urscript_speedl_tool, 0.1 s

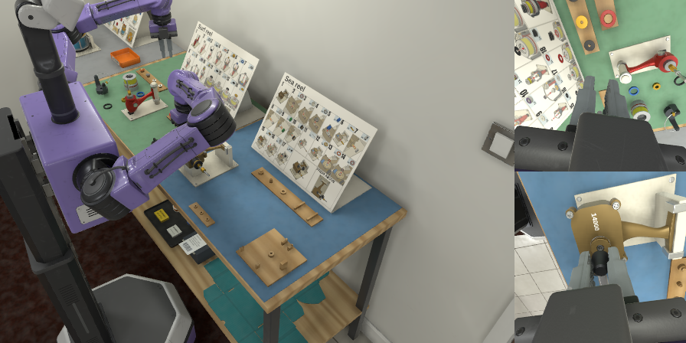R -216 893 1147, 0 100 1, 79 0 61, 21. L -337 786 1534, 0 100 0, -98 0 -19, 15. Base. Camera 1043, 0 67 74, 100 0 0

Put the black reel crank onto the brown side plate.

speedl(in_tool([0.000, -0.002, 0.041, 0.06, -0.06, 0.00]), a=5) # right
rq_move(254) # right
speedl(in_tool([0.000, 0.000, 0.000, 0.00, 0.00, 0.00]), a=5) # left
rq_move(213) # left
set_base([0.000, 0.000, 0.00])
